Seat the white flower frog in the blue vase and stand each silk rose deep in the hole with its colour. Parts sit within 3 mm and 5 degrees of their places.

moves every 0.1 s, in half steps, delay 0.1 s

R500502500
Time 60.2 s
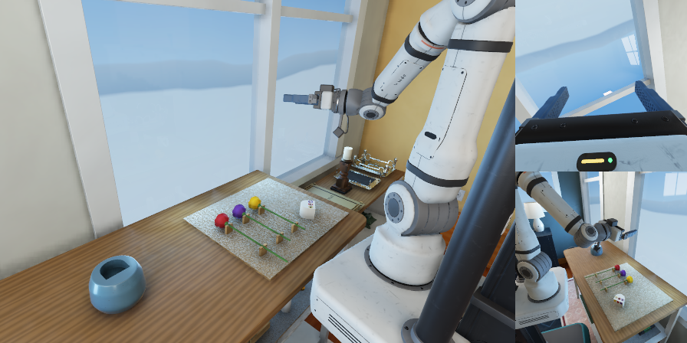C525 R526545477409507541458476412110e589482383

R500504500503500499500
R502510501506500494500
R505518504512498487500
R507524504521498481496
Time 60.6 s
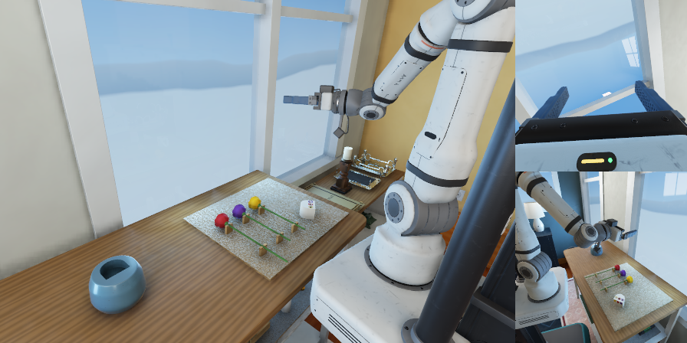C525 R527546477409509541458481411110e589482383

R508532507527496473500
R510542507534494466500
R514548509539492462500
R516550509542490461497
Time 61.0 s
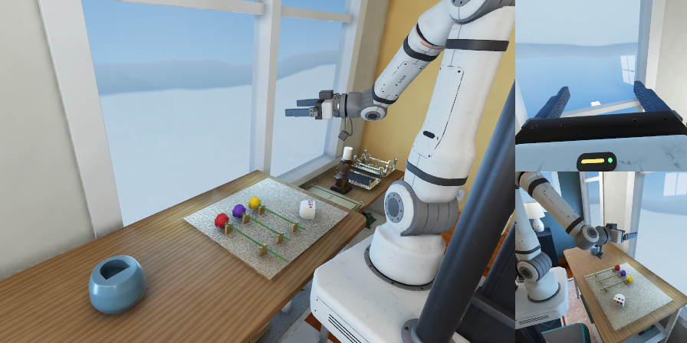C525 R529553479411518541460509409106e589482385

R517548507542486461500
R517550507542484461500
R517550507540484460500
R517550507540482460496
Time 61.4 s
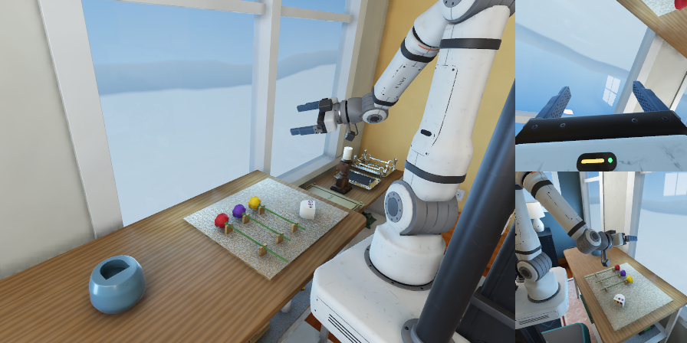C525 R532563480414531540477546414103e589482389

R515548505539478462500
R517550505539476462500
R518550503539476462500
R518550502537474461496
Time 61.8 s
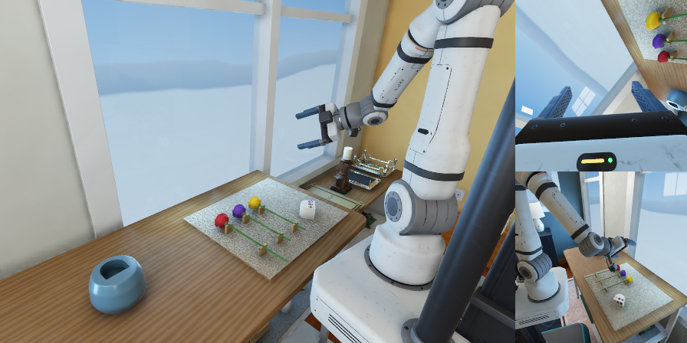C525 R536573482418544537506571430099e588482394

R518550502537472463500
R518548502536470465500
R519548500534468465500
R520548498534468465496
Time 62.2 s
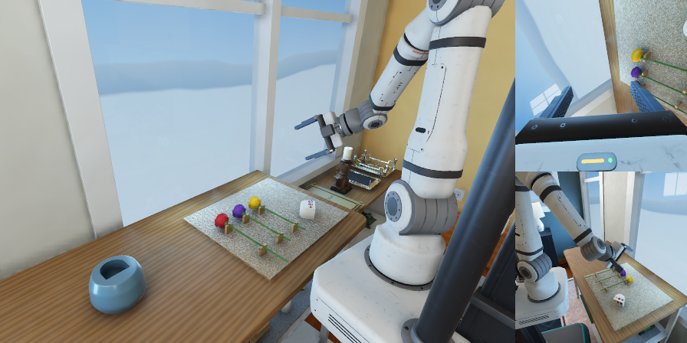C525 R540583482424555534539581456095e588482399

R520550498534466466500
R518550495532464466500
R518548495532462466500
R519548493529460467496
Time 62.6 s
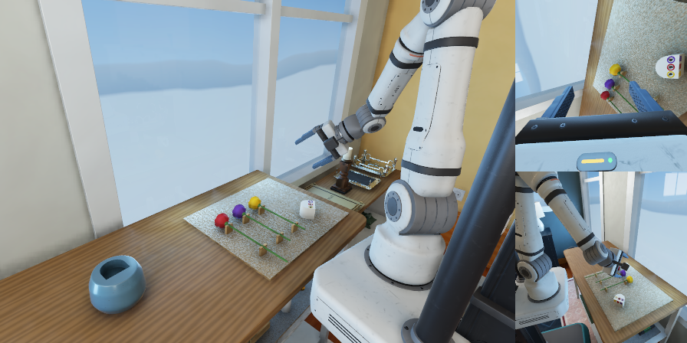C525 R544593481431566530566574488091e588483404

R519548491529458469500
R519548491528458471500
R519548491526456470500
R518548491525454472496
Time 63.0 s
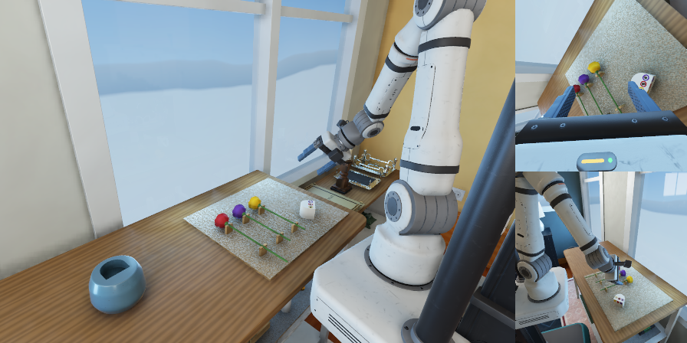C525 R548604479439576524579554529087e587485411

R516548490525452474500
R516548488523452474500
R514548488522452476500
R512548487520450477497
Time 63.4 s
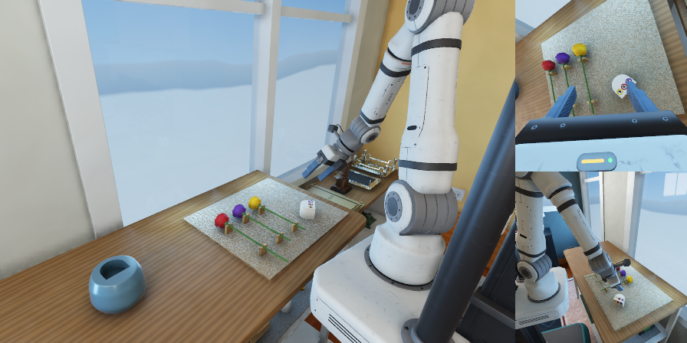C525 R552613477447583517570532564083e586487418

R511546487519450479500
R511544487519448479500
R509544486519448481500
R505542489516448482497
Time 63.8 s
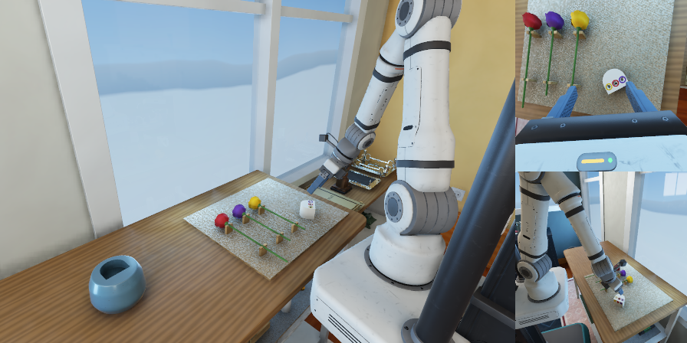C525 R554621475454588511548514587080e585488423

R501538490513454485500
R500532492512462489500
R500524492509472492500
R499516496506482494500
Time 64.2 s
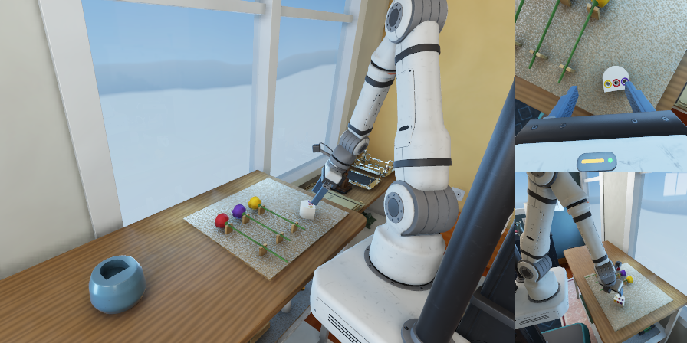C525 R554628473460591506519502598077e583491429

R499510497503490497500
hold
hold
hold
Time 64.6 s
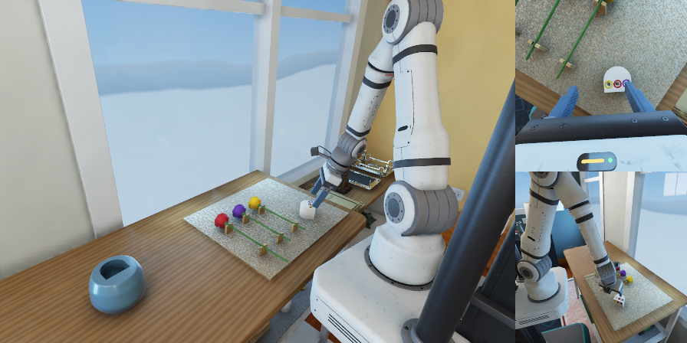C525 R554630472461592505513500599077e582492431

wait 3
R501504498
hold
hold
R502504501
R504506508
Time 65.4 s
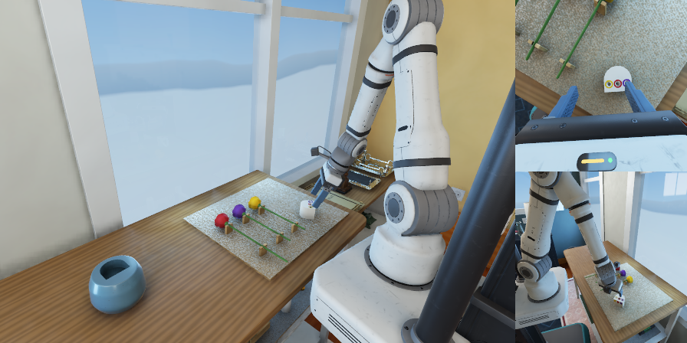C525 R554630472461592505513500599077e582492431

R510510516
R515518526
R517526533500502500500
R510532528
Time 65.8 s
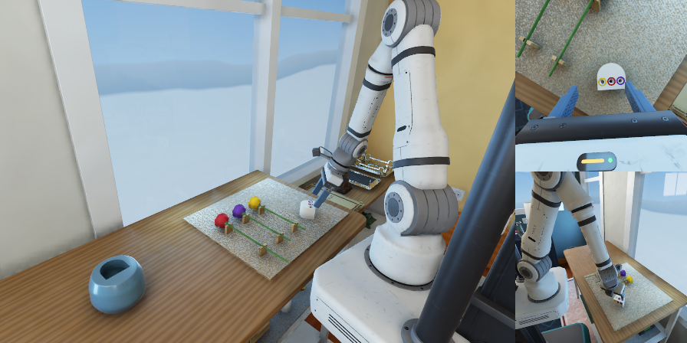C525 R556632476461592505513500599077e583494434

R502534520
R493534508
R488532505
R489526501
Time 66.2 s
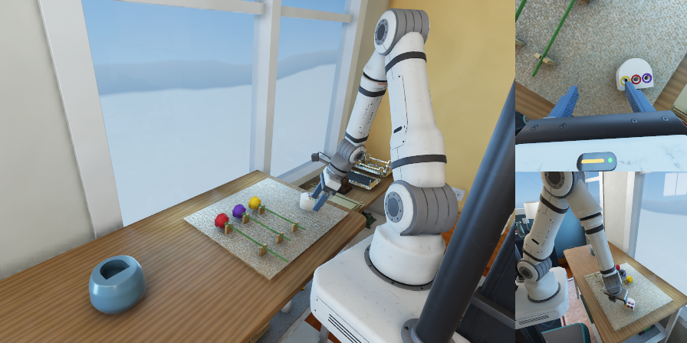C525 R556639480461592506514500599077e583498442

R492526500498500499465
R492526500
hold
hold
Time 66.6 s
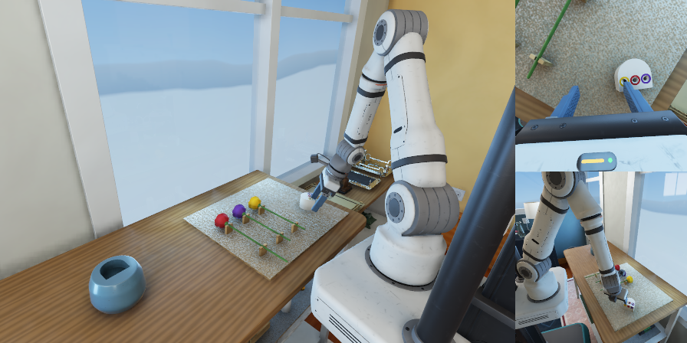C525 R556639481462592509515497599068e582499443

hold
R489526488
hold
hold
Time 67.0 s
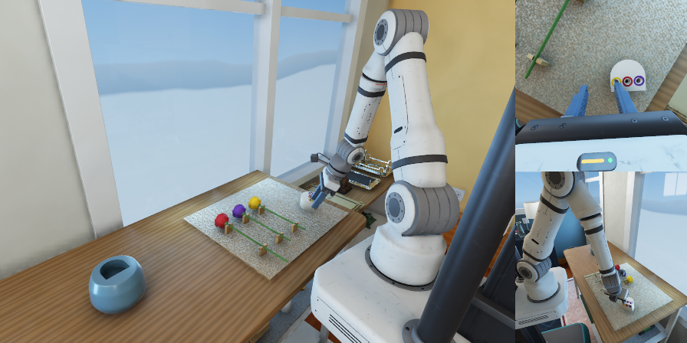C525 R556639481462592510515495599043e582499442

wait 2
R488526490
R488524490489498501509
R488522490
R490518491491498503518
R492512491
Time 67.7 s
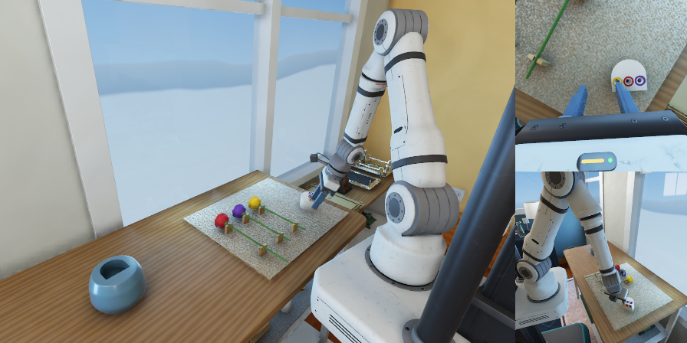C525 R556639481463592509515496599052e582499442

R497502491493496502507
R504488493
R513472500496498501505
R521468515
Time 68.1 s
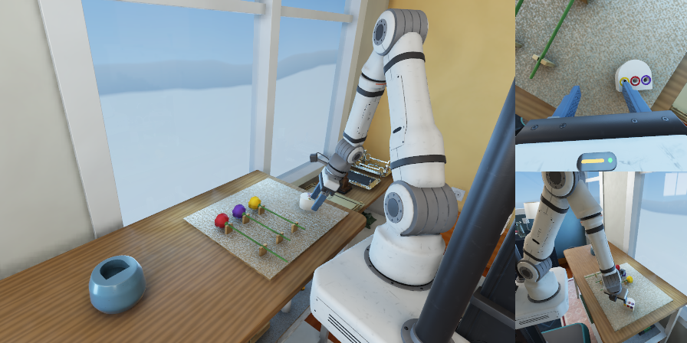C525 R556638480462592507514499599069e582498441

R519476533497502501500
R514492548
R512504556499502502503
R508510547
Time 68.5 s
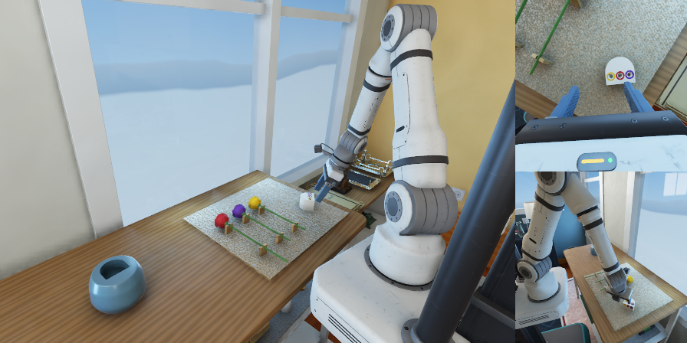C525 R560632486461592506515500599074e585497439

R505510531
R503506516
hold
hold
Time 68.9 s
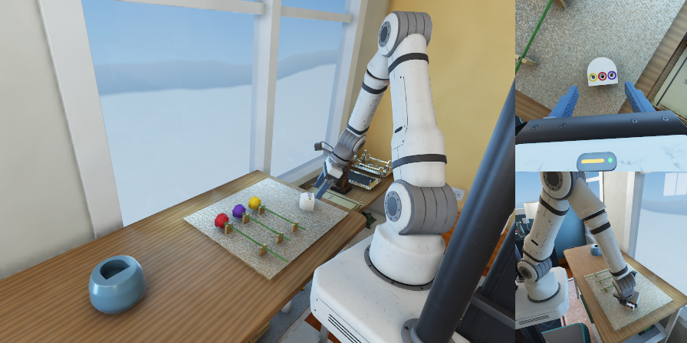C525 R561633493461592506515500599077e586500444

hold
R498508499
R494514500
R489522501
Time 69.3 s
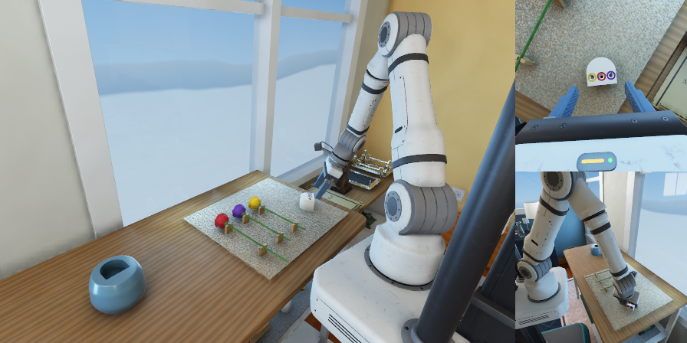C525 R561634494461592506515500599077e586500444

R487526502500498500500
R487530502500496500500
R487530502
R489524501500498500500
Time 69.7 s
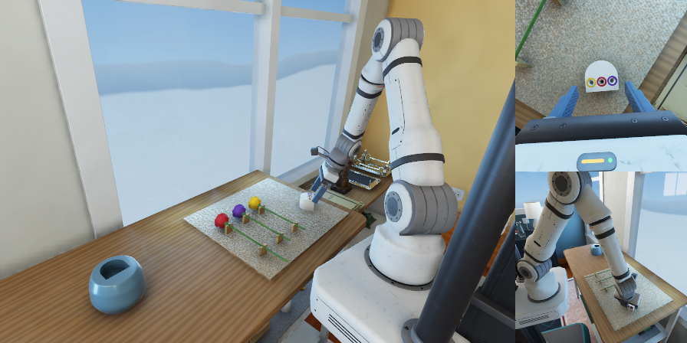C525 R558639494461592505514500599077e584503448

R494516500
hold
R500504500
hold
R500502500500500500465
R500502500
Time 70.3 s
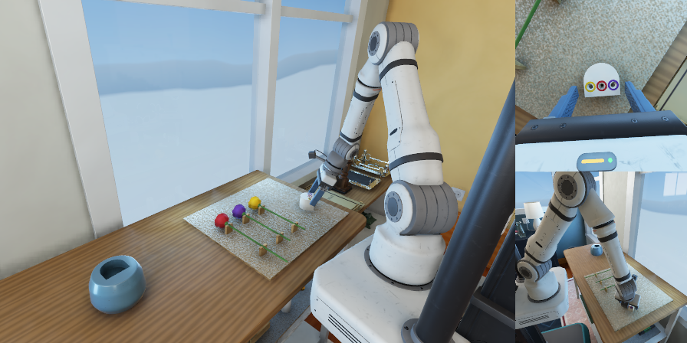C525 R557642494461592505513500599077e583505451

hold
hold
hold
hold
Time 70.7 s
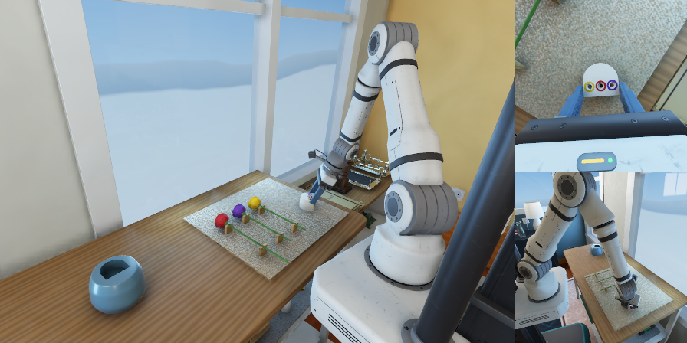C525 R557642494461592505513500599056e583505451

hold
hold
R501492498
R499478497
R490452497502502501500
